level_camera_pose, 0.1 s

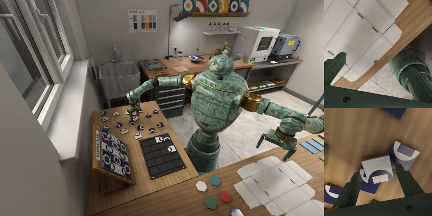R -221 810 975, 0 100 0, -59 0 -81, 61. L 579 618 474, 0 100 0, -77 0 64, 110. Base. Camera 847, 1 59 81, 100 -2 0
R445703494500600500441500419061 L645654368500600500423500564110 B500500500

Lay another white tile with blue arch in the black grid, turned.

R444705494500600500442500419061
